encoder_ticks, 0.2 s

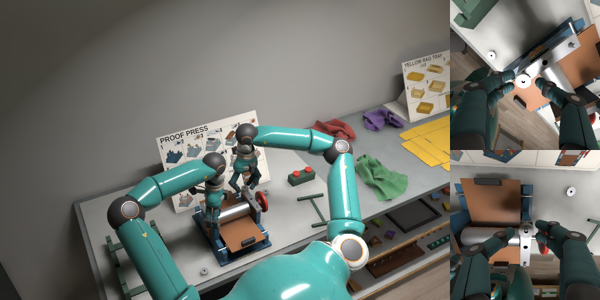R joints -40 146 93 94 -65 97 -32, 474 -185 164, 1 0 -100, -3 -100 0, 33, tips 0 -25 145, 12 25 146, -12 25 146. L joints 150 45 -89 101 -55 84 37, 404 -21 163, -1 0 -100, 68 -73 -1, 34, tips 0 26 145, 12 -25 146, -12 -25 146. Torso joints 374. Base. Camera -372 443 1177, 65 -42 -63, -54 -84 0
1590,3708,3101,3120,1313,3148,1680,33,0,-25,145,12,25,146,-12,25,146,3751,2558,1032,3194,1417,3009,2469,34,0,26,145,12,-25,146,-12,-25,146,374,0,0,2048

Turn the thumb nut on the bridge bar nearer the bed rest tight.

1573,3706,3123,3127,1303,3155,1352,33,0,-26,145,12,25,146,-12,25,146,3793,2556,974,3194,1449,2976,2776,34,0,26,145,12,-24,146,-12,-26,146,375,0,0,2048
